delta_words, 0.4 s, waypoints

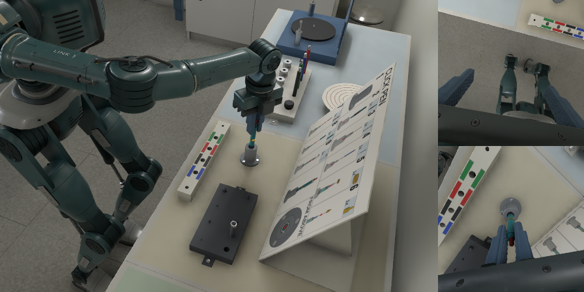R 114 684 757, 0 100 1, 87 0 50, 12. L -56 465 962, 0 100 0, -35 0 -94, 110. Base. Camera 803, 3 70 71, 100 -4 0

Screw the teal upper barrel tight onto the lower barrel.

R right 1 tipaway 1 cw 53 close 12 L right 0
